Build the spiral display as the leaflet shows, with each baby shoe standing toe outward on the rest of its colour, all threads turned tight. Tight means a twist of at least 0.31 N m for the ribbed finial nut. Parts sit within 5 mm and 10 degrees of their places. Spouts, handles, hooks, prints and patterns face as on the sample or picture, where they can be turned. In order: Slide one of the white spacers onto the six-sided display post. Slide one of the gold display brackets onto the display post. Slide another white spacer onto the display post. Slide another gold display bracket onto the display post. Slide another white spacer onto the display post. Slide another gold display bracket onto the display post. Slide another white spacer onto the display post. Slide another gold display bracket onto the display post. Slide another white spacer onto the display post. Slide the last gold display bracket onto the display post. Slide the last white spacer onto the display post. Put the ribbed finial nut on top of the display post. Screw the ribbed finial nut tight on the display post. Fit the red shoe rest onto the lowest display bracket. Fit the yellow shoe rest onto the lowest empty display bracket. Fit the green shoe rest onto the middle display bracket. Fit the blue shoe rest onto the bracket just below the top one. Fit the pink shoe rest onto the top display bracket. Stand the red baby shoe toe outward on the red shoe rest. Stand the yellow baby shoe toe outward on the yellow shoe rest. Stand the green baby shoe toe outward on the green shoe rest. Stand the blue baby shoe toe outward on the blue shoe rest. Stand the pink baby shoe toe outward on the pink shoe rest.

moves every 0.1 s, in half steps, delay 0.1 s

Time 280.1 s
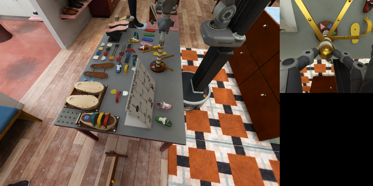C556 R546640476500600500505500600037t500467676i530623658m500527679r470623659e621518508

R500502500498488501500t500511497i500499500m500483494r500500499
Rt500523492i500495504m500467486r500496503
R500502500500500500500t500530488i500493506m500456477r500493506
Ri500492506m500458478r500493505
R499500498500504500500t500530488i500492506m500457477r500495504
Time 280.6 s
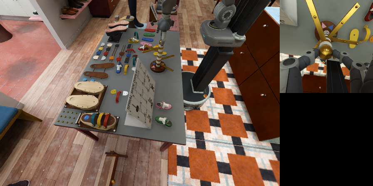C556 R546640476500600500503500600030t500470675i530617663m500524677r470614666e621518509

R500500500500518500500i500492506r500495503
R500500500500532500500i500492505r500493504
R500500500500538500500i500492505r500495503
R500500500500536500500i500492505r500493504
R500500500500524500500i500492505r500493504
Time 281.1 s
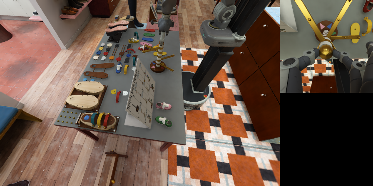C556 R546640476500600500528500596030t500470675i530605671m500524677r470606671e621518507

hold
Rt500528489i500496502r500495502
hold
R494500502498504501500r500496501
R494500502498516501500i500498500r500496502
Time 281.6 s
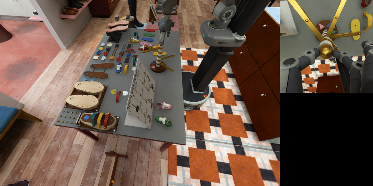C556 R547640476501600500534500594030t500471675i530599675m500524677r470597675e621518507

R496500501501530502500
R494500502501538502500i500497501
R493500505498538501500e510496505
R491500505498524501500e509496507
Re510496503
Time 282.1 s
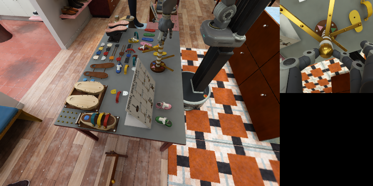C556 R547640475501600499557500582030t500471675i530595676m500524677r470594677e622518507

R497500503501502502500
hold
hold
R495502504500518500500
R495502504500534500500
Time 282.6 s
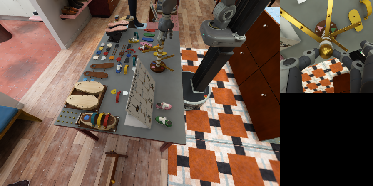C556 R547640476500600500561500579030t500471675i530595676m500524677r470594677e622518506

R497500503500538500500
R499500503501536502500
R497502503501524502500
hold
hold
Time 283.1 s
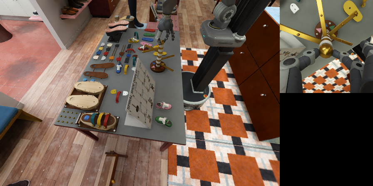C556 R547640475500600500578500562029t500471675i530595676m500523677r470594677e622517505

R496500506500518500500
R496502506500532500500
R495502508501524502500
hold
hold
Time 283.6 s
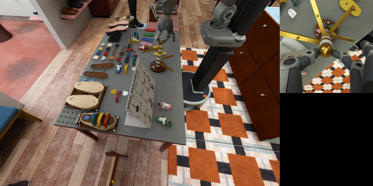C556 R547640474500600500586500551029t500471675i530595676m500523677r470594677e623517504

R499502503500500500500
hold
hold
hold
R500502500500500500500
hold
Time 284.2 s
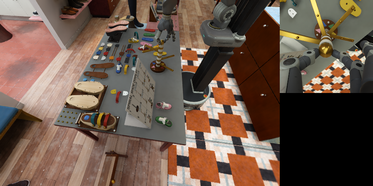C556 R547640474501600500585499552029t500471675i530595676m500523677r470594677e623517504

hold
hold
R499502503t500527489m500460480
R496502506500500500500t500513496m500479493
R495502510501496502500t500499500m500499500
R494502511499492503500t500498500m500501500
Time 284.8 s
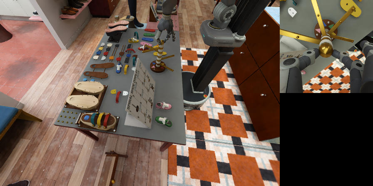C556 R547640474500600500584500554030t500470675i530595676m500524677r470594677e623517504

R495502510498492501500t500498500m500502500
R496502506500494500500t500497500m500503500
R498498501t500496500i500510495m500506500r500510495
R502474499t500495500i500517491m500507500r500517491
R503452501t500498500i500517490m500505500r500519489
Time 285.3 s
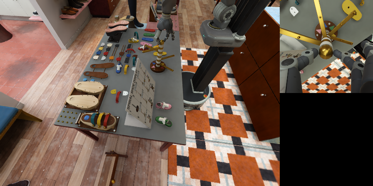C556 R546637476500600500581500558043t500465676i530604672m500531678r470603673e624517505

R503464501i500516489m500502500r500516489
Rt500501500i500514490r500513490
Ri500511492r500510492
Ri500506495r500507494
Rr500503497
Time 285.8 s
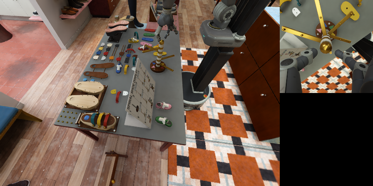C556 R546632476500600500581500558045t500464676i530623659m500533678r470623658e627516505

R500502500t500492504i500496503m500508503r500497503
Rt500473506i500491507m500527505r500486511
Rt500455503i500479513m500539503r500474517
Rt500451497i500476513m500547497r500475515
Rt500466495i500482508m500533495r500487507
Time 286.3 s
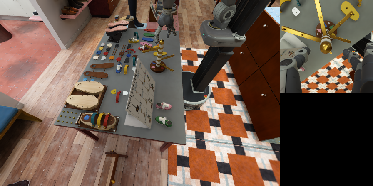C556 R546632476500600500581500558122t500426681i530600675m500571682r470600675e626516505

Rm500519496r500496501
Rt500492497r500495501
hold
R500502504t500501499i500496500m500496500r500492501
R498502529500498500500t500510499i500488500m500488500r500487500
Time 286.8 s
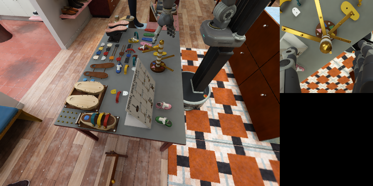C556 R546632476500600500581500558152t500409676i530589678m500589678r470589678e627516505

R498504556500494500500t500511500i500488500m500489500r500488500
R497510587500490500500t500510499i500489499m500490499r500489499
R496516607500488500500t500508500i500489500m500490500r500489500
R494522614500486500500t500507500i500488500m500489500r500488500
R495528615500486500500t500506500i500488500m500489500r500488500
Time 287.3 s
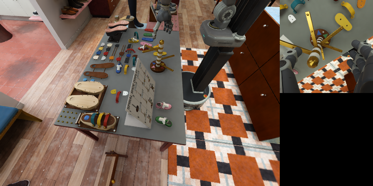C556 R545635500500600500575500566124t500424677i530570678m500571678r470570678e628515511

R494530614500488500500t500507499i500488500m500489500r500488500
R496532613502488499500t500507499i500488500m500489500r500488500
R495534611502488499500t500508499i500488500m500489500r500488500
R495534611500488500500t500509500i500488500m500489500r500488500e486510542
R493536612501488502500t500510500i500488500m500488500r500488500e485512544
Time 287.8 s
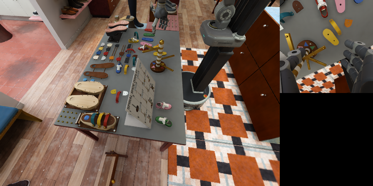C556 R544644531501600499566500575097t500434676i530551678m500554678r470551678e622518521

R493536612501488502500t500511500i500488500m500488500r500488500e484514542
R496538608502488499500t500511500i500488500m500488500r500488500e482518543
R495538609502488499500t500511500i500488500m500488500r500488500
R495538611501488502500t500511500i500495500m500489500r500495500
R495540611501488502500t500512500i500495500m500495500r500495500
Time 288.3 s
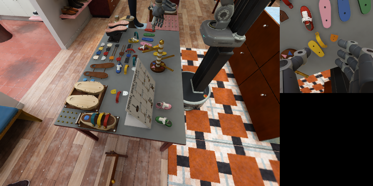C556 R542654563500600499557500582064t500449676i530535678m500537678r470535678e614525536

R497542608503488501500t500512500m500496500
R496542607503488501500t500512500i500498500r500498500
R496542607500488500500t500503500i500498500m500497500r500498500
R495542609500488500500t500511497i500493498m500493498r500493498e488542564
R494544607501486502500t500501500i500499500m500499500r500499500e493546565
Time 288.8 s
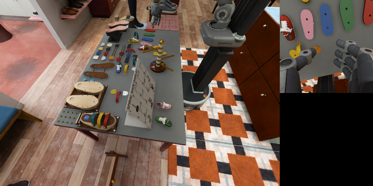C556 R541666596501600499545500589042t500464675i530529677m500530677r470529677e607538553

R496546607501486502500t500510498i500497499m500497499r500497499e492550559
R495548605503488501500t500501501i500504501m500503501r500504501e492554557
R493548605503490501500t500500501
R495550605501488502500t500498501
R495552605501488502500
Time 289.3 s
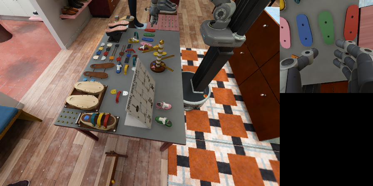C556 R540678623501600499535501594043t500466676i530532678m500532678r470532678e604557571

R494556603503488501500m500501500
R494558596503488501500
R495552577503492501500
R497540555503494501500
R498522529
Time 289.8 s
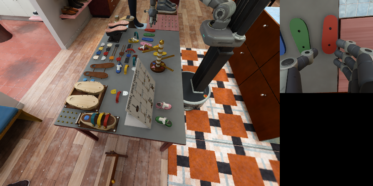C556 R539692647501600499525500597043t500466676i530533678m500533678r470533678e601583582

R497508510
hold
hold
hold
hold
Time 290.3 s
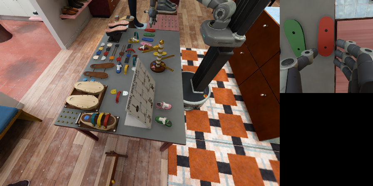C556 R539692648500600500526500597044t500466676i530533678m500533678r470533678e601585583

R496528501
R494552502500498500500
R496558501
R498546501501500502500
R500534500
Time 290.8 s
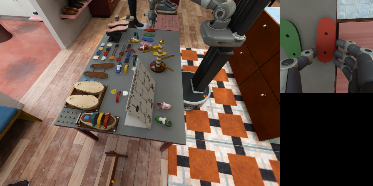C556 R538703648500600500525500597044t500466676i530533678m500533678r470533678e600594584

R500524500
hold
R500506500
hold
Rt500508500i500492500m500491500r500491500
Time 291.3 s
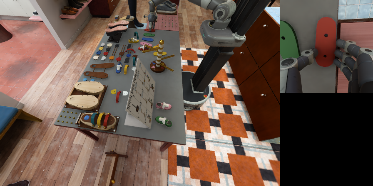C556 R538706648500600500525500597043t500466676i530533678m500532678r470533678e600596584

Rt500502500i500499500m500498500r500499500
Rt500508498i500496499m500496499r500496499
Rt500514496i500493498m500492498r500493498
Rt500518494i500490497m500490497r500490497
Rr500490498
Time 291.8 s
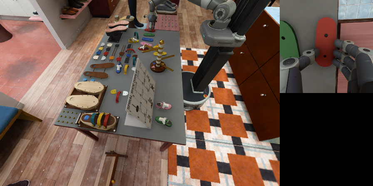C556 R538706648500600500525500597036t500470675i530527677m500529678r470529678e600596584

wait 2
R500478496
R503450486
R507438463500502500500e515400488
R511442438500504500500
R512444420500506500500
